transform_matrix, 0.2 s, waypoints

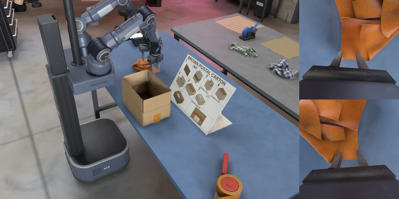R 508 -73 14, 0 0 -100, 99 11 0, 45. L 527 100 14, 0 0 -100, -96 27 -1, 45. Base. Camera -367 -1591 1083, 38 69 -61, 88 -47 1
right matrix: -0.110 0.994 0.002 0.508 0.994 0.110 -0.001 -0.073 -0.002 0.002 -1.000 0.014; gripper: 0.045
left matrix: -0.272 -0.962 0.005 0.527 -0.962 0.272 -0.002 0.100 0.001 -0.005 -1.000 0.014; gripper: 0.045
base: 0.000 0.000 0.000

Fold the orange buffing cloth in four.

right matrix: -0.110 0.994 0.001 0.509 0.994 0.110 -0.001 -0.073 -0.001 0.001 -1.000 0.010; gripper: 0.042
left matrix: -0.271 -0.962 0.003 0.527 -0.962 0.271 -0.003 0.100 0.002 -0.003 -1.000 0.010; gripper: 0.042
